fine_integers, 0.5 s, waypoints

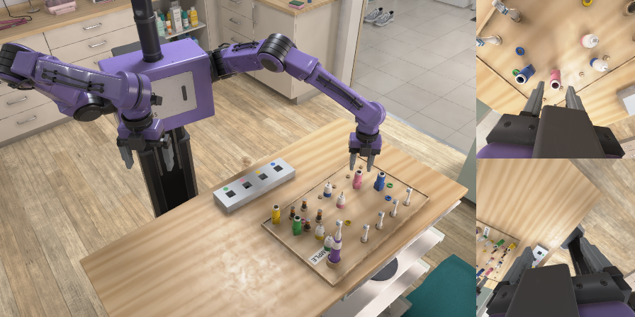R 475 -159 366, 0 0 -100, -57 -82 0, 94. L 543 501 107, 0 0 -100, -61 -79 0, 44. Base. Camera 1244 -270 1004, -69 32 -65, 46 89 -5
47496,-15887,36624,29968,-9325,-49,9400,54277,50108,10748,-29714,10102,-44,4420,0,0,0

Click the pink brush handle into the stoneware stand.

47497,-15885,36626,29969,-9326,-47,9400,54306,50209,5418,-29714,10101,-43,4420,2,0,2
